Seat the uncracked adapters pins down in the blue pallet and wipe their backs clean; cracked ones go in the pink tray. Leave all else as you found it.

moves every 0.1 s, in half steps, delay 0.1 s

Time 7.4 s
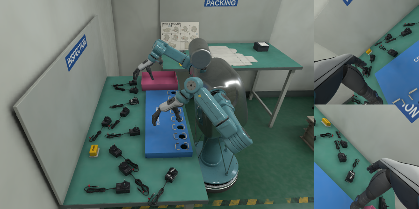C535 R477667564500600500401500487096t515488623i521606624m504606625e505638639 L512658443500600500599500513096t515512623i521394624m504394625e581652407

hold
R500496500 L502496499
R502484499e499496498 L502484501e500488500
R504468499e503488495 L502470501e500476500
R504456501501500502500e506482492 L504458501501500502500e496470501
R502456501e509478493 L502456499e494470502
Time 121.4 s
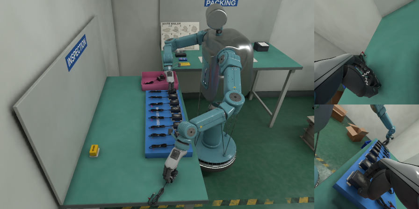C535 R523696576501600499505499400033t515521624i522569625m504570625e526646672 L516705405500600500552500585054t515489625i521420625m504419625e591645463

Rt504529492m501489497
hold
hold
hold
Rt502524494i498485496m500491497 L500480500
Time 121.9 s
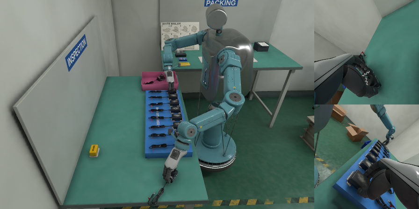C535 R523696576501600499505499400033t515521624i522569625m505570626e526646672 L516705405500600500552500585054t515489625i521420625m504419625e591645463

Rt501509498i499494499m500497499 L500456500
Rt500499500i500501500m500501500 L500434500
R500498500t500499500i501501500 L500422500
Rt500499500i501502500m500502500 L500412500
R500496500t500498500i500502500m500502500 L500410500
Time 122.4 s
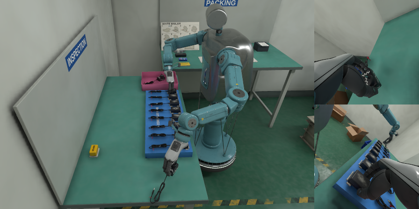C535 R523695576501600499505499400037t515519624i522571625m505571626e526646672 L516687404500600500552500585054t515489625i521420625m504419625e594637460

R500480500t500496500i500505500m500506500 L500408500
R500460500t500492500i500509500m500509500 L500410500
R500442500t500494500i500507500 L500414500
R500434500t500497500m499504499 L500422500
R500440500 L500436500
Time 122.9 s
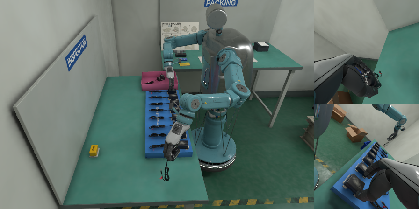C535 R523684576501600499505499400053t515512624i522580625m505581626e525640672 L516664404500600500552500585054t515489625i521420625m504419625e592632460

R500454500i499501500 L500452500t501470494
R500476500 L500474500
R500492500
hold
hold
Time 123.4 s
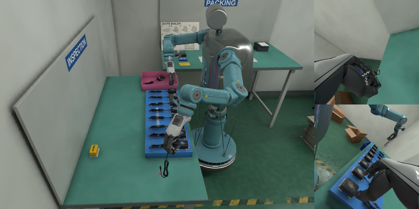C535 R523678576501600499505499400053t515512624i521581625m504580625e524637672 L516658404500600500552500585054t515489625i521420625m504419625e590631460

hold
R500500500 B500497500
B500486500
B500471500
B500460500
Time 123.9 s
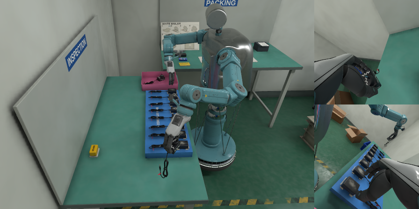C535 R523678579501600500505500400053t515512624i521581625m504580625e524637674 L516659408500600501552500585054t515489625i521420625m504419625e589632462

B500458500
B500466500
B500482500
hold
hold
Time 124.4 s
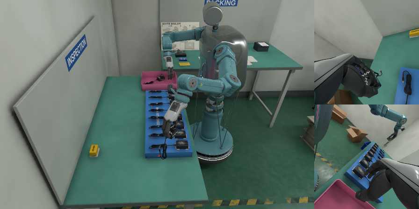C535 R522678597501600499505499400053t515512624i521581625m504580625e523637693 L515658426500600500552500585054t515489625i521420625m504419625e588632481

hold
hold
hold
hold
hold
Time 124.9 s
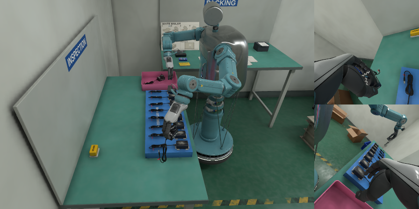C535 R522678596501600499505499400053t515512624i521581625m504580625e523637692 L515658424500600500552500585054t515489625i521420625m504419625e588632480

R499492504 L496498538500506500500
R497482511 L490496577500512500500
R495478520 L488494601500514500500
R490480530 L487496609500516500500
R488480539 L486498616502518499500
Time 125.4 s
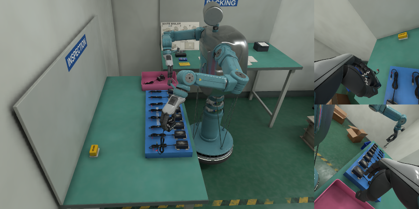C535 R521674600501600499505499400053t515512624i521581625m504580625e523635695 L513657443500600499560501580054t515489625i521420625m504419625e598621479

R486480545 L489500617502518499500
R484480548 L488498615502516499500
R484480548 L486498616502516499500
R484480548 L486498616502518499500
R485480550 L486498614502518499500e459590503
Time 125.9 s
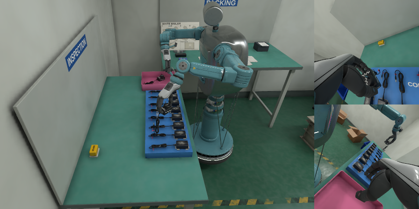C535 R517668613501600499505499400053t515512624i521581625m504580625e527633706 L509657475500600500572500569054t515489625i521420625m504419625e598622479

R485480550 L488496613502518499500e443588512
R484480548 L486494616500518500500
R482482548 L486498616500516500500
R482480548 L484498614500516500500
R485480550 L486498614500518500500e428522526
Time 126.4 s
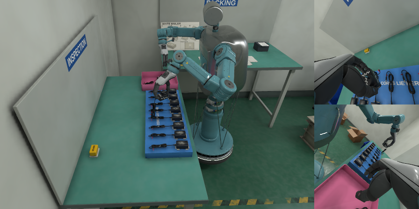C535 R512663626501600499505499400053t515512624i521581625m504580625e532631715 L505656505500600500582500557054t515489625i521420625m504419625e581641484

R485480550 L486496614502518499500e434498522
R484480548 L488496613502518499500e432486525
R484480548 L486498614502516499500e429482530
R485480550 L486498614500516500500e427478537
R485480550 L486496614500518500500e428472540
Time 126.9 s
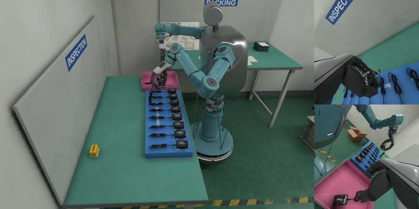C535 R508658638501600499505499400053t515512624i521581625m504580625e536629722 L502656533500600500589500545054t515489625i521420625m504419625e566639490

R485480550 L488498613502518499500e431466544
R484480548 L488498613502516499500e431460550
R484480548 L486496614502516499500e432452556
R482480548 L486496614500518500500e438446561
R484480548 L486496614500518500500e444442567
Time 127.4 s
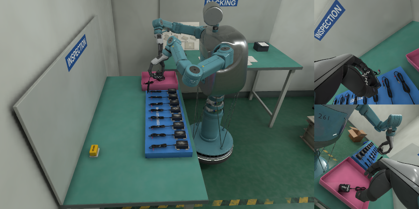C535 R504653651501600499505499400053t515512624i521581625m504580625e541627727 L498655563500600500595500531054t515489625i521420625m504419625e546629503

R485480550 L488496613502518501500e451442571
R484480548 L488498613502516501500e453462579
R485480544 L486498614502516499500e455482587
R486484539 L486498614500518500500e461492592
R489486534 L489504611501518502500e469498590
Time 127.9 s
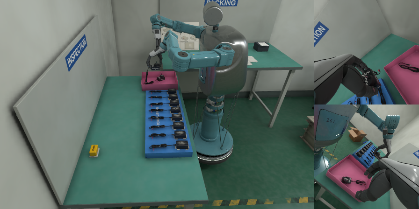C535 R500648663501600499505499400053t515512624i521581625m504580625e545625731 L494655594501600500599499515054t515489625i521420625m504419625e532618523

R493488529 L502532591501514502500
R494492522 L514566565502510499500
L526592534
R499498502 L539602512
L554600502501500502500e504554499
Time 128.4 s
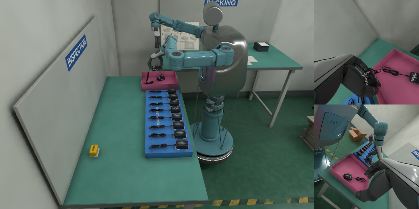C535 R498645669501600499505499400053t515512624i521581625m504580625e546624732 L497670612501600500600499506054t515489625i521420625m504419625e527624540

L563594501e505550503
L563592503e506552507
L555594504e509556510
L534580501e508546508
L515560500
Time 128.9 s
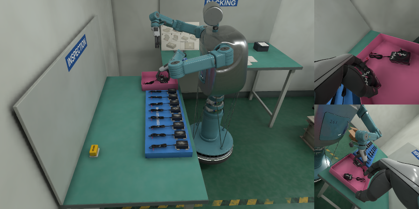C535 R498645669501600499505499400053t515512624i521581625m504580625e546624732 L512695613500600500600500506054t515489625i521420625m504420625e528639541

L504534499
L500512500
hold
hold
L500498500
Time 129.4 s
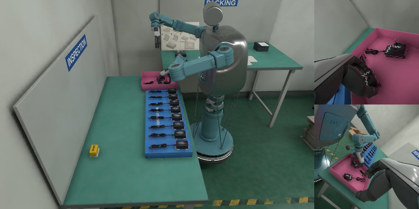C535 R498645669501600499505499400053t515512624i521581625m504580625e546624732 L513701613500600500600500506054t515489625i521420625m504420625e530644542

L500500500
L500504500
L500508500
L500510500
L500510500
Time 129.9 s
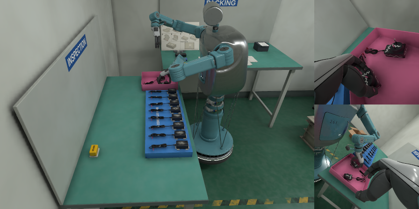C535 R498645669501600499505499400053t515512624i521581625m504580625e546624732 L513703613500600500600500506054t515489625i521420625m504420625e530645542

L500510500
L500508500
L500508500
L500500500
hold
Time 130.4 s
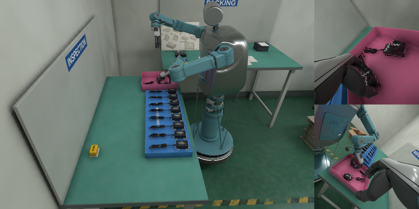C535 R498645669501600499505499400053t515512624i521581625m504580625e546624732 L513704613500600500600500506054t514489625i521420625m504420625e530645542

hold
hold
hold
hold
Lt502479497i500512498m500507499
Lt500495500i500503500m500502500
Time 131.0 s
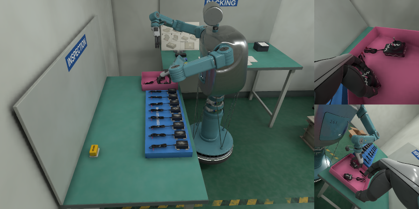C535 R498645669501600499505499400053t515512624i521581625m504580625e546624732 L513704613500600500600500506054t514489625i521420625m504420625e530645542

L500500500t500501500i500499500m500499500
Lt500501500i500499500m500499500
Lt500502500i500498500m500498500
Lt500502500i500498500m500498500
Lt500506500i500493500m500493500
Lt501507500i500492500m500492500
Lt501505500m500494500
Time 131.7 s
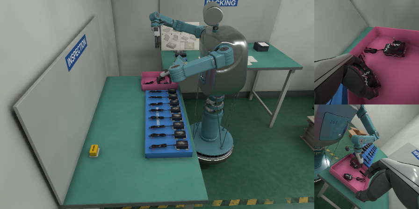C535 R498645669501600499505499400053t515512624i521581625m504580625e546624732 L513704613500600500600500506062t514493625i521416625m504416625e530645542

Lt501501500
hold
L500498500
hold
hold
L499490498
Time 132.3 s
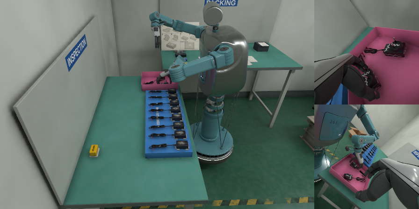C535 R498645669501600499505499400053t515512624i521581625m504580625e546624732 L513703613500600500600500506072t515497625i521410625m504410625e530645542

L499466496
L498438492500502500500
L497412482500508500500e493448473
L495396468500512500500e496434455
L494392454499516498500e506432438
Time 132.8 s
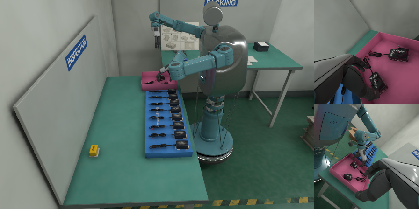C535 R498645669501600499505499400053t515512624i521581625m504580625e546624732 L513688610500600500600500502072t515497625i521410625m504410625e529635536

L492396448499518498500e516436429
L491398444500520500500e525438425
L493398444500520500500e532442427
L493398444500520500500e537446432
L492406448500520500500
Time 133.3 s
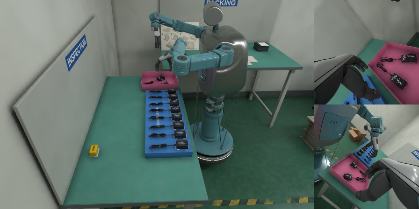C535 R498645669501600499505499400053t515512624i521581625m504580625e546624732 L511660596500600500599500485072t515497625i521410625m504410625e536619516

L492424457499516498500
L495446468499510498500
L498472484500506500500
hold
hold
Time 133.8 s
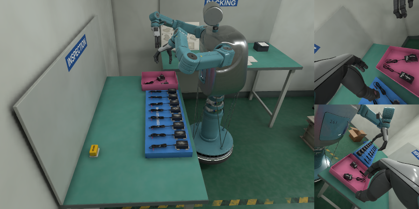C535 R498645669501600499505499400053t515512624i521581625m504580625e546624732 L510645587500600501597500474072t515497625i521410625m504410625e541614509

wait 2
B500501500
B501507500
L500500500 B503518500
B504530500
B505540500
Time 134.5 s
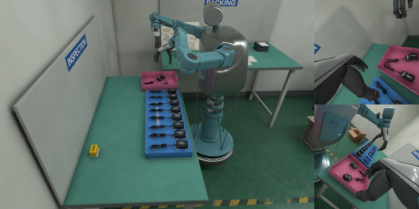C535 R498645666501600499505499400053t515512624i521581625m504580625e546624728 L510645585500600500597500474072t515497625i521410625m504410625e541614506

B507548500
B508554500
B509559500
B509563500
B509564500
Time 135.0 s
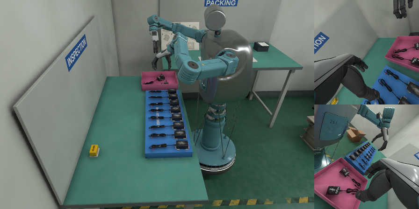C535 R495645638501600499505499400053t515512624i521581625m504580625e543624701 L507645556500600500597500474072t515497625i521410625m504410625e538614478

B509563499
B508560499
B508555500
B507548500
B506540500
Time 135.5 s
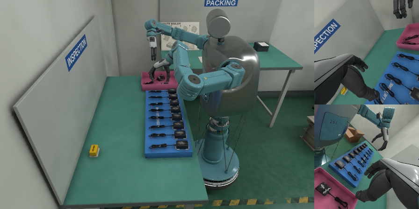C535 R492645601501600499505499400053t515512624i521581625m504580625e540624661 L504645519500600501597500474072t515497625i521410625m504410625e535614439

B504531500
B503521500
B501510500
hold
hold
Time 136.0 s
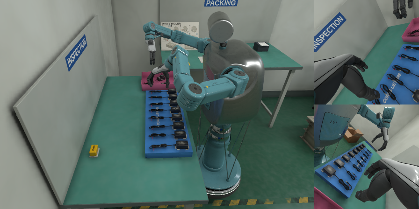C535 R491645588501600500505500400053t515512624i521581625m504580625e539624651 L503645506500600501597500474072t515497625i521410625m504410625e534614428

hold
hold
hold
hold
hold
R500506500e495514497 L500506500e496514501
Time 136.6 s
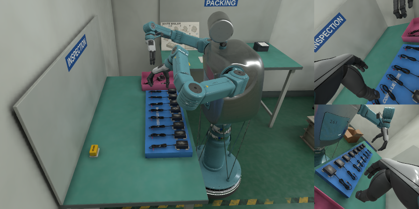C535 R491645589501600499505499400053t515512624i521581625m504580625e539624652 L503645507500600500597500474072t515497625i521410625m504410625e534614429

R498518501e490538494 L498518501e489538505
R498534499e486558494 L496534501e481558507
R496546499499500498500e484570496 L496546499499500498500e479572506
R498556501e484576496 L498556501e477578506
R500550500e487570497 L500550500e479568506
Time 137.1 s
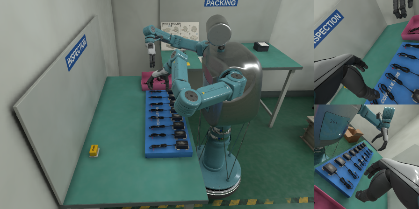C535 R491652589501600499505499400053t515512624i521581625m504580625e537635651 L502652507501600500597500474072t515497625i521410625m504410625e531625430

R500546500e487562499 L500544500e481562505
R500540500e487554499 L500538500e481554505
R500538500e487554499 L500540500e481552505
R500538500e487554499 L500540500e479552506
R500542500e487556499 L500542500e477556508
